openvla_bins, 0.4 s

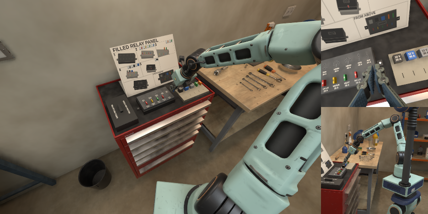R 75 -111 765, -23 24 94, 88 -36 31, 3. Camera 609, 0 -65 -76

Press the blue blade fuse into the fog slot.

110 139 135 128 128 128 0
